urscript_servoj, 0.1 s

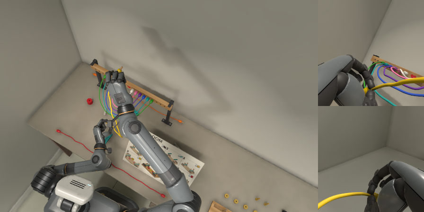R joints 136 69 -78 98 -134 25 -122, 519 78 690, 88 43 -20, -2 46 89, 0, tips 17 37 108, 24 52 109, 6 45 63, -14 43 57. L joints 2 29 -46 133 -67 -86 131, 480 153 208, 96 -11 -27, -21 -90 -38, 0, tips 17 -35 108, 24 -50 109, 6 -45 64, -14 -42 56. Torso joints 551. Base. Camera 93 -249 1465, 43 14 -89, 43 -90 7
servoj([2.3678, 1.2002, -1.3696, 1.7180, -2.3343, 0.4413, -2.1283]) # right
rq_move(255) # right
set_thumb([0.017, 0.037, 0.108]) # right
set_index([0.024, 0.052, 0.109]) # right
set_middle([0.006, 0.045, 0.063]) # right
set_ring([-0.014, 0.043, 0.057]) # right
servoj([0.0343, 0.4993, -0.8094, 2.3254, -1.1652, -1.4948, 2.2823]) # left
rq_move(255) # left
set_thumb([0.017, -0.035, 0.108]) # left
set_index([0.024, -0.050, 0.109]) # left
set_middle([0.006, -0.045, 0.064]) # left
set_ring([-0.014, -0.042, 0.056]) # left
set_torso([0.551])
set_base([0.000, 0.000, 0.0000])

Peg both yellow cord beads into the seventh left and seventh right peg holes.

servoj([2.3394, 1.2184, -1.3784, 1.7274, -2.3165, 0.3804, -2.1245]) # right
set_thumb([0.019, 0.045, 0.104]) # right
set_index([0.024, 0.045, 0.105]) # right
set_ring([-0.013, 0.042, 0.057]) # right
servoj([0.0428, 0.6506, -0.7316, 2.3474, -1.1224, -1.3822, 2.2808]) # left
set_thumb([0.019, -0.048, 0.102]) # left
set_index([0.023, -0.039, 0.101]) # left
set_ring([-0.013, -0.042, 0.057]) # left
set_base([0.000, 0.000, 0.0004])
